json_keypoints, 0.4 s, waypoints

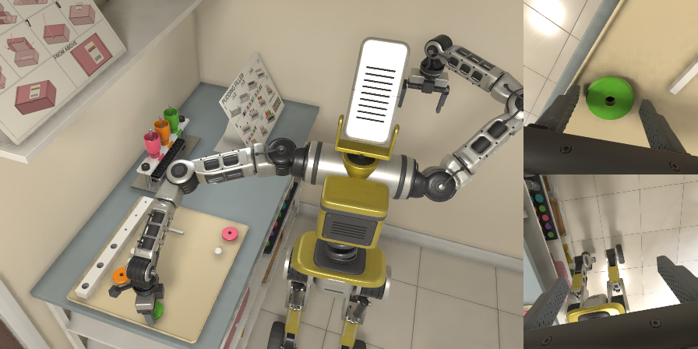R 366 -171 415, 0 0 -100, 0 -100 0, 110. L -331 523 33, 1 0 -100, 96 27 1, 74. Base. Camera -911 76 1250, 70 15 -70, 23 -97 2
{"right": {"points": [365.6, -170.6, 535.2, 365.5, -105.5, 415.2, 365.5, -235.5, 415.2]}, "left": {"points": [-331.7, 523.3, 152.5, -285.2, 535.6, 32.9, -376.1, 510.1, 32.2]}, "base": [0.0, 0.0, 0.000]}

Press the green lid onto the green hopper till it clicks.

{"right": {"points": [365.7, -170.7, 535.1, 365.6, -105.6, 415.1, 365.6, -235.6, 415.1]}, "left": {"points": [-331.9, 523.0, 146.0, -285.7, 535.4, 26.2, -376.6, 509.9, 25.7]}}
